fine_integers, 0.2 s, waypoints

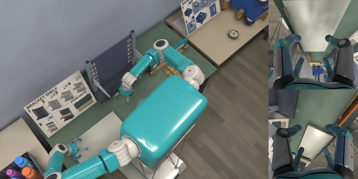R 343 -48 240, 11 14 -98, -89 45 -4, 79, tips 0 -46 123, 46 0 123, 0 46 123, -46 0 123. L 314 369 173, -5 -50 -87, 77 53 -35, 80, tips 0 47 124, 47 0 123, 0 -47 123, -47 0 123. Base. Camera -205 453 1788, 31 -34 -89, -73 -69 1
34252,-4804,23994,-15547,25311,917,7921,0,-4640,12347,4612,0,12334,0,4621,12310,-4646,0,12310,31382,36884,17265,12504,25908,-7240,7992,0,4668,12359,4667,0,12320,0,-4664,12321,-4666,0,12320,0,0,0

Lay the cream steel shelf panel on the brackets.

31738,-4217,21484,-14224,25871,2362,7980,0,-4671,12348,4667,0,12332,0,4677,12309,-4652,0,12297,32239,38047,14739,12503,25914,-7196,8020,0,4651,12359,4702,0,12321,0,-4698,12322,-4702,0,12321,5,-2,1
